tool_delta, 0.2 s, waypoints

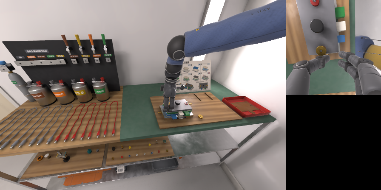R 149 422 456, 0 100 0, -4 0 -100, 24, tips 0 -22 175, 15 25 178, -15 25 178. Base. Camera 541, 0 59 81, 100 0 0

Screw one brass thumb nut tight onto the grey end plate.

R505477502500500500508t500493502i500499500m500500500 B500500500
